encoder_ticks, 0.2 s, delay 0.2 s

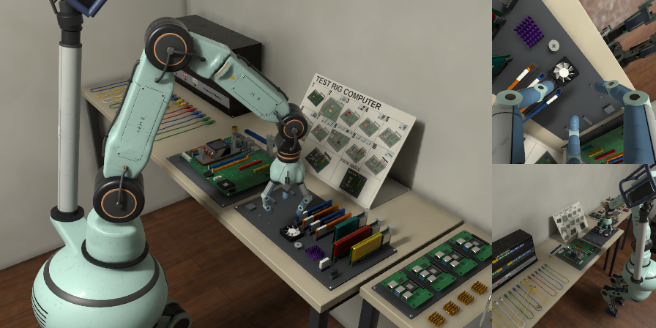R joints 24 7 116 7 48 -138, 356 -161 84, 0 1 -100, -32 95 1, 72, tips 0 -44 146, 38 22 146, -38 22 146. Torso joints 156. Base. Camera -385 -991 891, 50 69 -52, 81 -59 0
2326,2126,3365,2128,2589,481,72,0,-44,146,38,22,146,-38,22,146,156,0,0,2048

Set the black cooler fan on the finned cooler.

2361,2186,3357,2132,2539,321,72,0,-44,146,38,23,146,-38,23,146,156,0,0,2048
